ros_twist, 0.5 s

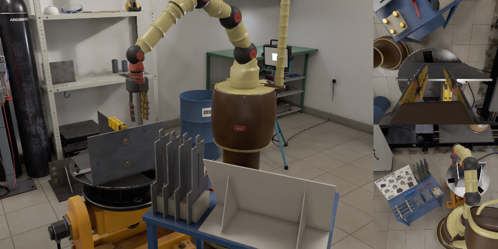R 541 -436 934, 0 -1 -100, 76 -65 1, 47. Base. Camera 1953 131 1439, -91 -22 -34, -23 97 -1

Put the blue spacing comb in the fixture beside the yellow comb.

twist: {linear: {x: 0.114, y: 0.257, z: -0.027}, angular: {x: 0.00, y: 0.02, z: 0.24}}
gripper: {position: 0.047}
cmd_vel: {linear: {x: 0.000, y: 0.000}, angular: {z: 0.000}}
